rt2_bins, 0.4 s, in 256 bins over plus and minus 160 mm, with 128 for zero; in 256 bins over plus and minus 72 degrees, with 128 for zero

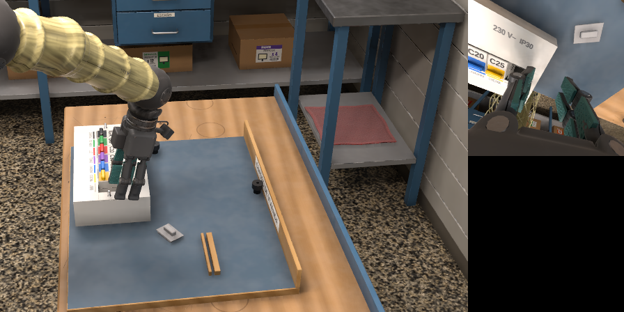R 665 -244 132, -26 3 -96, -12 -99 0, 48. Camera 259 -1454 1050, 40 73 -55, 89 -46 4

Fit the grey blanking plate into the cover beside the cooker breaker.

0 167 80 96 126 106 160 145
